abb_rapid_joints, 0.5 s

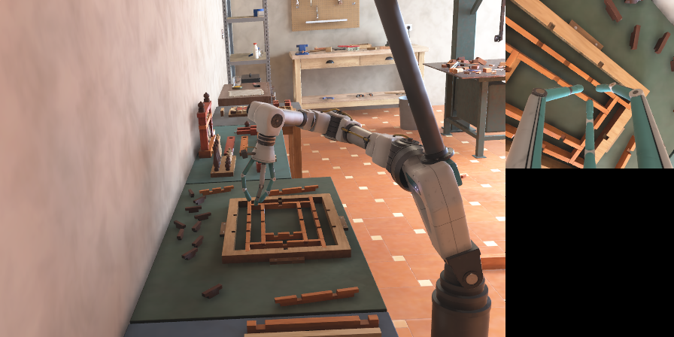R joints 121 68 -83 106 -90 97 -59, 599 -314 75, 22 -2 -97, 11 -99 4, 30, tips 0 -22 199, 18 10 200, -19 11 199. Torso joints 125. Base. Camera 549 1380 710, 3 -96 -29, -100 -1 -6
MoveAbsJ [121.1,68.1,-82.8,105.7,-89.8,96.9,-59.1], vmax, fine, tool0;
g_MoveTo 29.9;
Set_thumb [0.0,-21.5,199.4];
Set_index [18.3,10.5,199.6];
Set_middle [-18.5,10.9,199.5];
Set_torso [124.7];
Set_base [0.0,0.0,0.0];

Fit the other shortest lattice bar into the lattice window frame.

MoveAbsJ [121.2,67.9,-84.6,85.0,-94.2,97.1,-84.8], vmax, fine, tool0;
g_MoveTo 30.0;
Set_thumb [0.0,-21.6,199.3];
Set_index [18.4,10.4,199.5];
Set_middle [-18.6,11.0,199.4];
